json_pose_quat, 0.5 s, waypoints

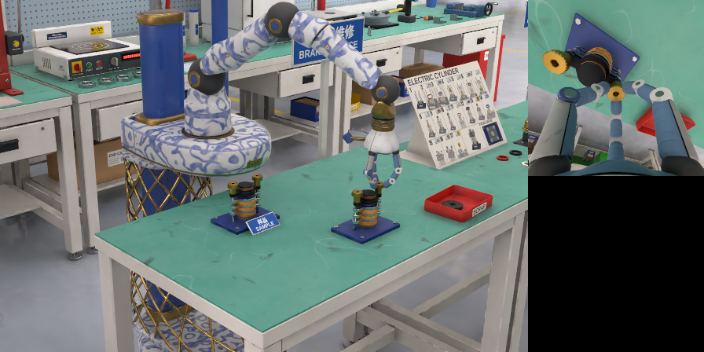R 602 143 126, -1 0 -100, -3 100 0, 22, tips 0 -19 146, 16 9 146, -16 10 146. Base. Camera 1769 -1375 848, -68 64 -35, 68 73 1
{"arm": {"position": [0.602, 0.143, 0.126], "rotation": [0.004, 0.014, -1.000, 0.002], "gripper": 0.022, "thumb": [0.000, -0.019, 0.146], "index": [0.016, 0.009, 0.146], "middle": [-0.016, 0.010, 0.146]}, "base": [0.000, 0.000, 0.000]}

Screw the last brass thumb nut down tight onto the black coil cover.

{"arm": {"position": [0.601, 0.142, 0.126], "rotation": [0.002, -0.517, -0.856, 0.003], "gripper": 0.007, "thumb": [0.000, -0.005, 0.140], "index": [-0.001, -0.001, 0.136], "middle": [0.000, 0.000, 0.136]}}
